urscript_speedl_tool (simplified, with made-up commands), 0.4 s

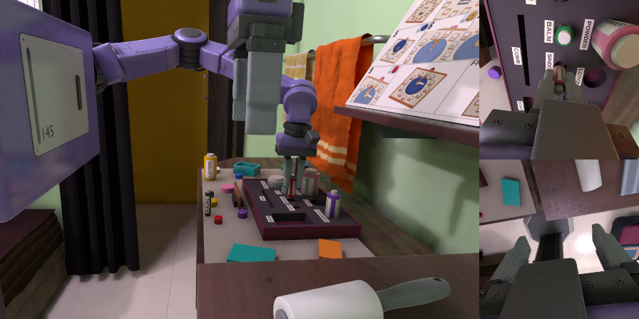R 14 36 336, 0 100 0, 14 0 -99, 94. L 145 243 739, -1 100 -1, 100 1 3, 18. Base. Camera 333, 1 25 97, 100 -4 0

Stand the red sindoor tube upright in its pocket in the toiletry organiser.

right: speedl(in_tool([0.000, 0.000, 0.000, 0.00, 0.00, 0.00]), a=5)
right: rq_move(0)
left: speedl(in_tool([-0.001, 0.001, 0.002, 0.00, 0.01, 0.00]), a=5)
left: rq_move(221)
set_base([0.000, 0.000, 0.000])
